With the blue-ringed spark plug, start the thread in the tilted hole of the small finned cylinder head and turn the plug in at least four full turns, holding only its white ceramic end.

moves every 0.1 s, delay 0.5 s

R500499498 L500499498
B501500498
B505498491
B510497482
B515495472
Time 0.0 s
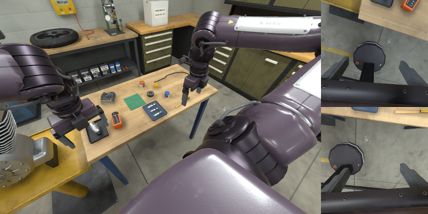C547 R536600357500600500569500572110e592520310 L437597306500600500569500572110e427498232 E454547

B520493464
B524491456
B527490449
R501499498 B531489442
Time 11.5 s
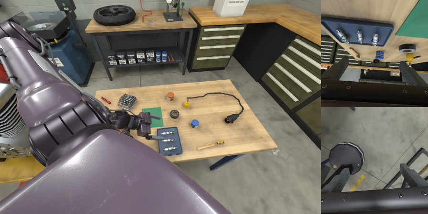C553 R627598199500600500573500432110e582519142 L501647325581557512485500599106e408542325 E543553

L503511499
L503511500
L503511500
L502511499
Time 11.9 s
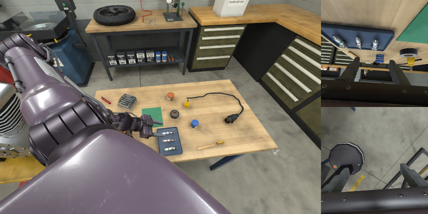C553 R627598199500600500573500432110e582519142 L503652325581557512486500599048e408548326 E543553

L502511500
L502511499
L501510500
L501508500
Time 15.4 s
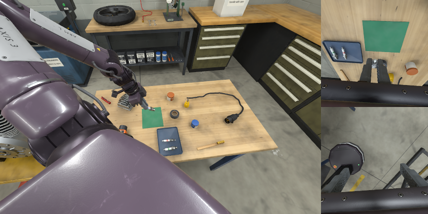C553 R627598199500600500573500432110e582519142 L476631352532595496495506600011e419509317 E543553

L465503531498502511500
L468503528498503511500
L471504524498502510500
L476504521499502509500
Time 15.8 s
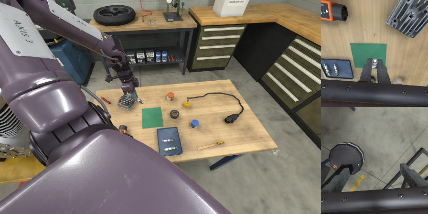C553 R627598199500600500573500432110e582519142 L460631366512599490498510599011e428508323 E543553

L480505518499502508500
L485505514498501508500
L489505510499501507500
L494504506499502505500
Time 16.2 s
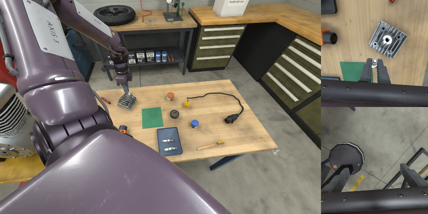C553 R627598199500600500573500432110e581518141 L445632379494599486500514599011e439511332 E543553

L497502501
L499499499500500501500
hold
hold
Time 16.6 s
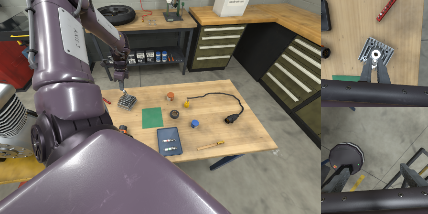C553 R627598199500600500573500432110e581518141 L437635387482597483500517599011e447517338 E543553

hold
L495502498
L490505497501500500500
L489508496
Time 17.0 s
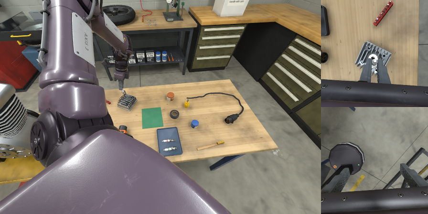C553 R627598199500600500573500432110e581518141 L436636388478596483501518598011e449518338 E543553

L492509496501500499500
L495511496
L500512497
L503512497
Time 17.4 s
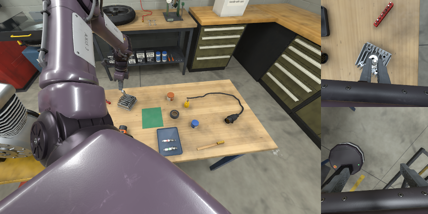C553 R627598199500600500573500432110e581518141 L434637387478596483501518598011e448518339 E543553

L504511497
L504509497
L503507497
L502505497
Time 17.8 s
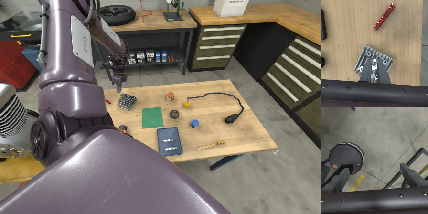C553 R627598199500600500573500432110e582518141 L433642386479596484501517599011e447521340 E543553

L501504498
L502503498
L502503499
L501502499
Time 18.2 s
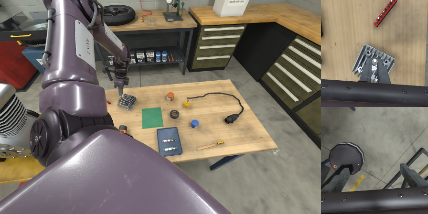C553 R627598199500600500573500432110e581518141 L434647385479596484501517599011e447523341 E543553

L501502498501501500500
L501501498504506499500
L501500498506513498500
L501500498507516497500
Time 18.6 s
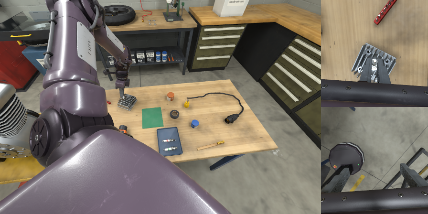C553 R627598199500600500573500432110e581518141 L435649385479596484501517599011e447525342 E543553

L500500498507516497500
L500500498507517497500
L500500498507517497500
L500500498507516497500
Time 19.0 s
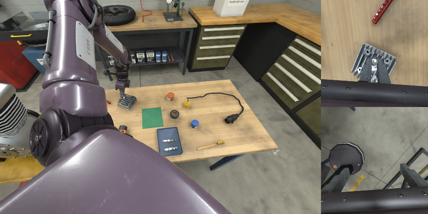C553 R627598199500600500573500432110e581519141 L435649385479597491511512599011e446522340 E543553

L500500498507516497500
L500500499507517497500
L500500499506516497500
L500500499504509499500
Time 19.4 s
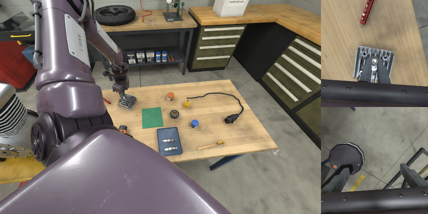C553 R627598199500600500573500432110e581519142 L435649385483598506536500593011e443518337 E543553

L500500498501503500500
hold
hold
L499499499
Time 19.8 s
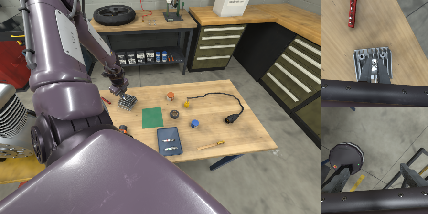C553 R627598199500600500573500432110e582519142 L435649385491597520557489581011e440515334 E543553

L499498499
hold
hold
L499498499500500500514
L499498499500500500511
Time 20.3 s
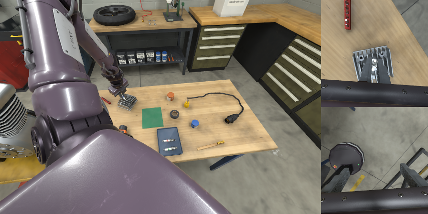C553 R627598199500600500573500432110e582518141 L435649385491597521559488579011e439514334 E543553

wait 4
L500500499498500497500
L500500499495501493500
L499500499492502489500
L499501499490502487500
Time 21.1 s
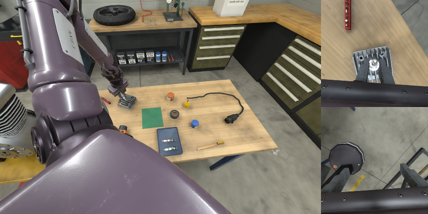C553 R627598199500600500573500432110e581518141 L435649385491597521559488580022e439514334 E543553

L499501499489502486500
L499500499489502486500
L499500499490502486500
L500500499490502486500
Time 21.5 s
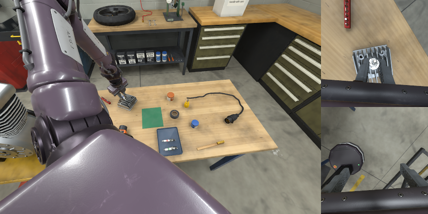C553 R627598199500600500573500432110e581518141 L435649385498599516559488580022e436515333 E543553

L501500499490502486500
L500500499491502488500
L499500499494502492500
L499499499497501496500
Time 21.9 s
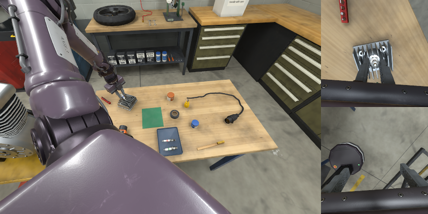C553 R627598199500600500573500432110e582518141 L435650385519598500559488580022e428522333 E543553

hold
hold
hold
hold
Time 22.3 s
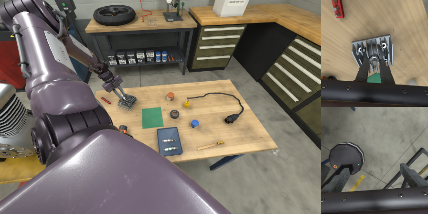C553 R627598199500600500573500432110e582519141 L435650385537592486559488580022e423532334 E543553

L500499499
L501499498
hold
hold
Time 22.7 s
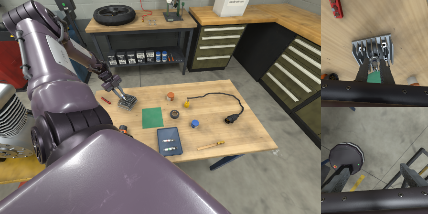C553 R627598199500600500573500432110e582519141 L435650385539591484560488579022e423532334 E543553

hold
L499499499493482503500
L499499499485464506500
L500499499482459507500
L500498499484462507500
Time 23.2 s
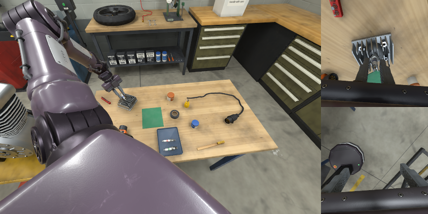C553 R627598199500600500573500432110e582519141 L435650385539591484560488579022e423532334 E543553

L500499498490476504500
L500499498
hold
L500499499500501500478
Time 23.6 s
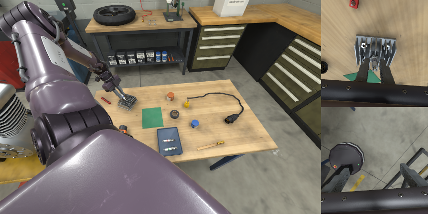C553 R627598199500600500573500432110e582518141 L435650385540591484521508597022e420533333 E543553

hold
hold
hold
hold
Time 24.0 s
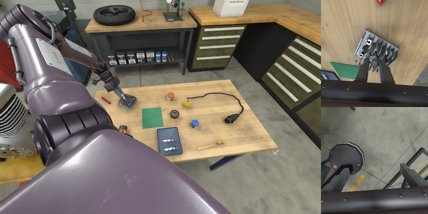C553 R627598199500600500573500432110e582518141 L435650385540591485500517599022e418534332 E543553

hold
L500499499501502500500
L500499499507515498500
L500499499513528495500
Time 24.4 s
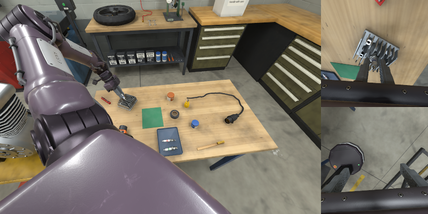C553 R627598199500600500573500432110e582519141 L435650385540590484500517599011e419534332 E543553

L500499499515534494500
L500499498516536494500
L500499498516536494500
L500499498514533495514
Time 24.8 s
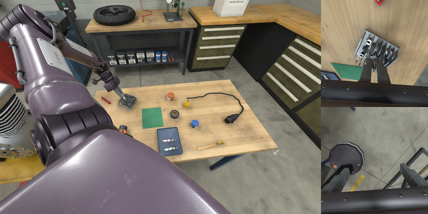C553 R627598199500600500573500432110e582519142 L435650385539591484510513599011e419534332 E543553

L499499498509520497511
hold
hold
L500499498500500500500
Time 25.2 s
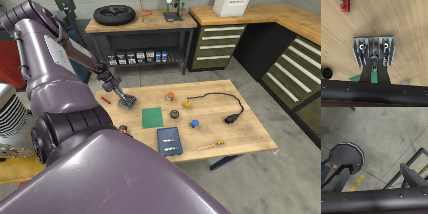C553 R627598199500600500573500432110e582519141 L436650385539591484560488579011e423532334 E543553

hold
hold
hold
L500498499499496501500
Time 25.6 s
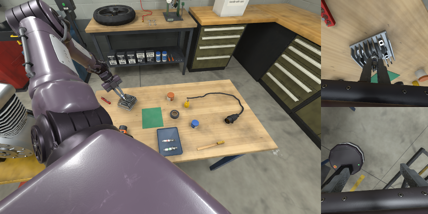C553 R627598199500600500573500432110e582518141 L435650385539591484572480566011e424532335 E543553

L500499500492480504500
L500499500484462506500
L499499499480454508500
L499499498479452508500
L500498499480452508500
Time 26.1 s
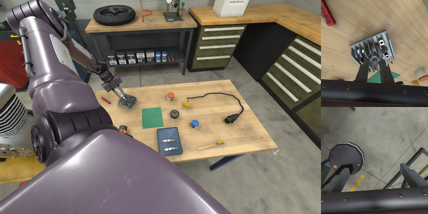C553 R627598199500600500573500432110e582518141 L435650385539591484572480567022e424531335 E543553

L500499499480453508500
L500499499479453508500
L500499498479452509500
L500499499480453509500
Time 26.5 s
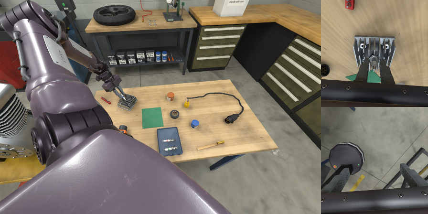C553 R627598199500600500573500432110e582518141 L435650385539591484525506597022e420533333 E543553

L500499499480453508500
L500499498480453508500
L500499498480453508500
L500498498479453508500
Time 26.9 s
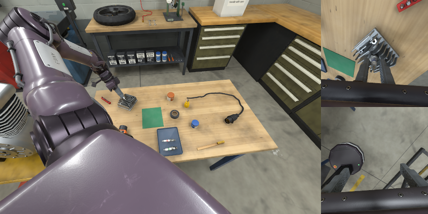C553 R627598199500600500573500432110e582519141 L435650385540590484453535581022e416537331 E543553

L500499498479453508500
L499499498480453509500
L500499498480453509500
L500499498479453508500
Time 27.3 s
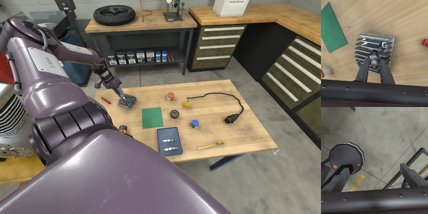C553 R627598199500600500573500432110e582519141 L436650385539591485411542516022e412542329 E543553

L500499497479452508500e497512499
L500499497479452508500
L500498498480453508500
L499499498479453509500
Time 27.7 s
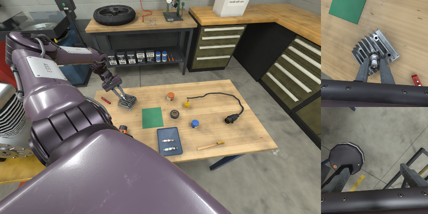C553 R627598199500600500573500432110e582519141 L435650385539591485423524441022e410549328 E543553

L500498498479453509500
L500499497480453508500
L500499497480452508500
L500499497479452508500
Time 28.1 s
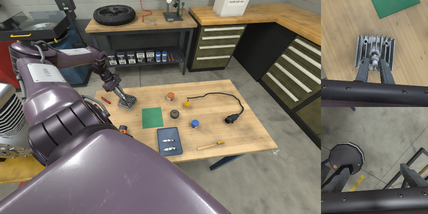C553 R627598199500600500574500432110e582518141 L436650385540590485483491402022e410552327 E543553

L500499498480452508500
L500499499480452508500
L500498498479453508500
L500499498479453508500
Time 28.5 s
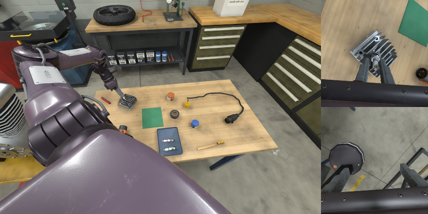C553 R627598199500600500573500432110e582518141 L435650385539591484553464423022e409552327 E543553

L500499498479452508500
L500499498480452509500
L500499498481456508500
L500499498488473504500
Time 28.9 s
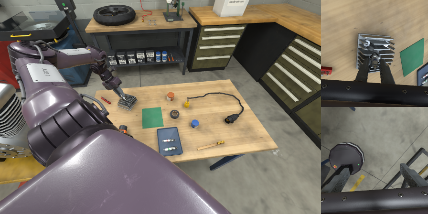C553 R627598199500600500573500432110e582518142 L435650385539591485591459491022e409553327 E543553

L500499499496491501500
hold
L500499498
hold
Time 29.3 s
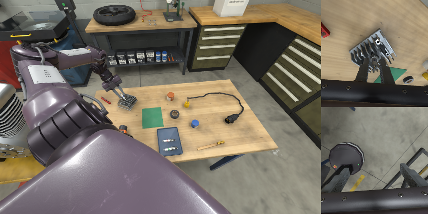C553 R627598199500600500573500432110e582518141 L435650385539591485574479564022e409553327 E543553

hold
L500499498501500500478
hold
hold
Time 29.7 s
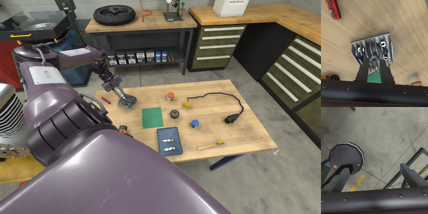C553 R627598199500600500573500432110e582518141 L435650385540590484563486577022e410554327 E543553

hold
hold
hold
L500499498501503500500
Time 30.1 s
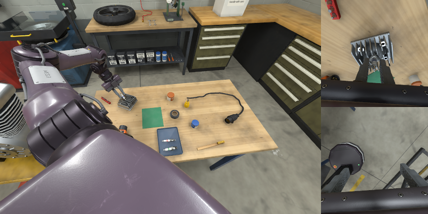C553 R627598199500600500573500432110e582518141 L435650385539591485563486576022e409552327 E543553

L500499498509520497500
L500499498517538493500
L500499498520546492500
L500499498520547492500
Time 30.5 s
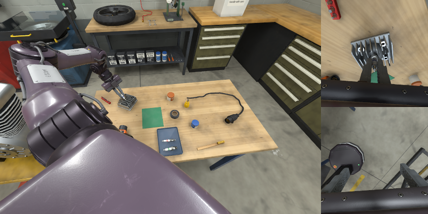C553 R627598199500600500573500432110e582518141 L435650385539591485563486576011e409552327 E543553

L499499498521548492500
L499499498521548492500
L499499498521548492500
L499499498521548492500e499504500
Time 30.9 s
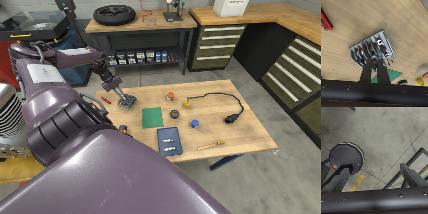C553 R627598199500600500573500432110e582518141 L436650385539591485585470543011e409552327 E543553

L499499499521547492500
L500499499521547492500
L500500499521548492500
L499500499521548492500
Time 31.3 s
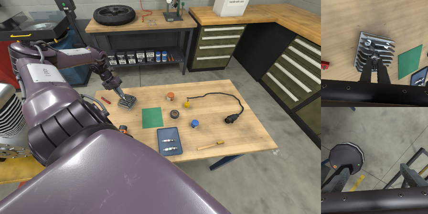C553 R627598199500600500573500432110e582518141 L435650385540591485584458466011e409551327 E543553

L499500499521547492500e500494501
L499500499521548492500
L499500499521548492500e502490502
L499500499521547492500
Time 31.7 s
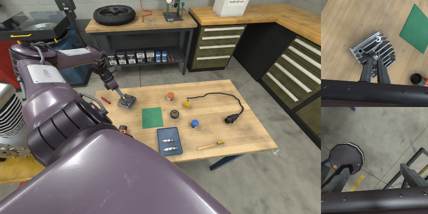C553 R627598199500600500573500432110e582519142 L436650385539591485531471410011e409553327 E543553

L500500500521548492500
L500500500521548492500
L500500500521547492500
L500500500521547492500
